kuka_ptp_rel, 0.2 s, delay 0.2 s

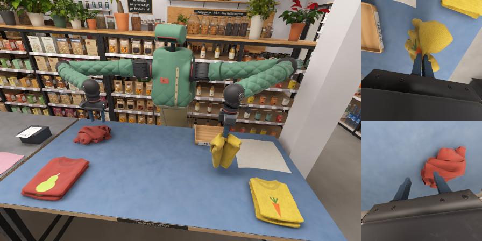R joints 87 79 -88 133 -91 90 -127, 545 -388 182, 0 0 -100, 0 -100 0, 58. L joints 119 61 -118 114 101 -82 137, 695 349 256, 0 0 -100, 100 -4 0, 4. Torso joints 652. Base. Camera 1408 173 711, -87 -6 -49, -9 99 5

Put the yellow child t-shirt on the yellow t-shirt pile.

R: PTP_REL {A1 0.02, A2 -0.03, A3 0.01, A4 -0.05, A5 0.04, A6 0.03, A7 -0.02}
L: PTP_REL {A1 0.69, A2 2.59, A3 -0.10, A4 -0.41, A5 -0.43, A6 -1.42, A7 -2.61}
L: GRIP(0.0)
